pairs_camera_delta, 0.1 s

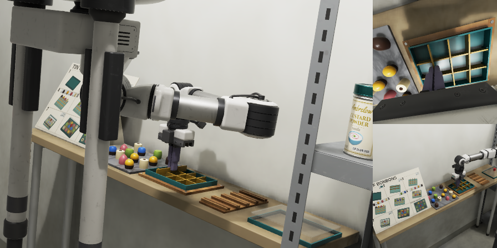R -42 128 1594, -12 98 18, 70 21 -69, 2. Camera 440, 12 -98 -17

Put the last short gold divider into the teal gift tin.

position x=-1 y=+6 z=+1 grip=-2
